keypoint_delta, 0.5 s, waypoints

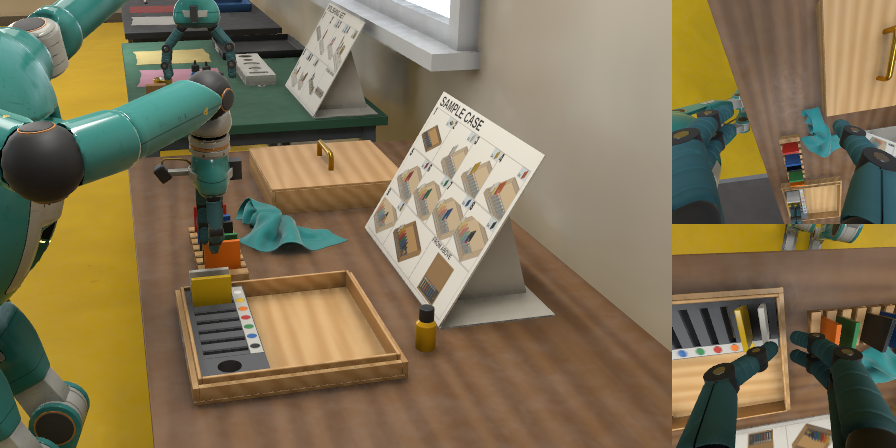R -190 522 1269, -3 99 12, -23 -13 97, 13, tips 0 -15 145, 12 15 147, -12 14 147. L -272 361 1760, 1 100 0, 100 -1 1, 110, tips 0 64 146, 12 -63 146, -12 -63 146. Base. Camera 638, 0 36 93, 100 0 0

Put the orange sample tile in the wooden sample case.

R497508595505500491506505483t500500500i500500500m500500500 L500500500505500501496500501t500500500i500500500m500500500 B500500500
